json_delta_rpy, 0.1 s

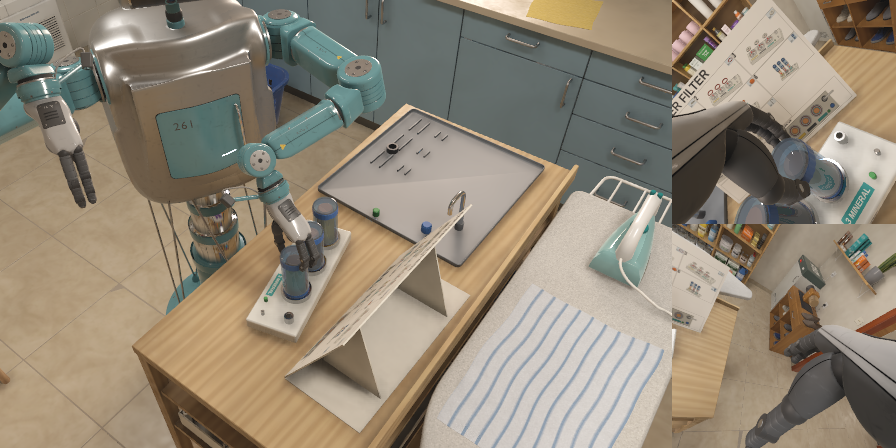R 442 -273 443, 0 0 -100, 100 0 0, 96, tips 15 -12 123, 21 106 124, 4 106 125. L 517 65 150, 0 -1 -100, -92 -40 0, 51, tips 15 -13 124, 23 -78 125, 7 -78 125. Base. Camera 1342 -221 1142, -63 29 -72, 43 90 0

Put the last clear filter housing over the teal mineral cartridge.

{"left": {"rotation": {"roll": 0.2, "pitch": -0.1, "yaw": -11.3}, "grip": 0.37, "thumb": {"thumb_x": -0.2, "thumb_y": 1.0, "thumb_z": 0.0}}}
